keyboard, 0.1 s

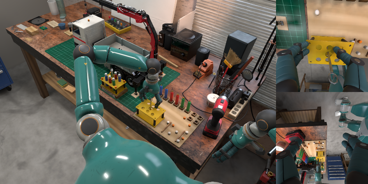R 341 746 478, -25 94 22, -67 0 -74, 110, tips 0 -64 146, 12 63 147, -12 63 147. L 66 828 798, 0 100 2, 75 1 -67, 66, tips 0 40 146, 12 -43 147, -12 -43 147. Base. Camera 1735, 0 69 73, 100 0 0

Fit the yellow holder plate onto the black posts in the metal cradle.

L> f2 x15
